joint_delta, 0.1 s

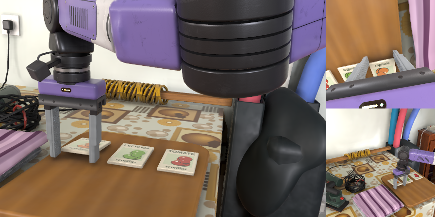R joints -56 75 88 100 -78 -92 46, 819 68 38, 0 -5 -100, 100 1 0, 69. Torso joints 340. Camera 550 602 289, 18 -95 -26, -98 -20 6

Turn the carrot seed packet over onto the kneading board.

R509504510506517495485513
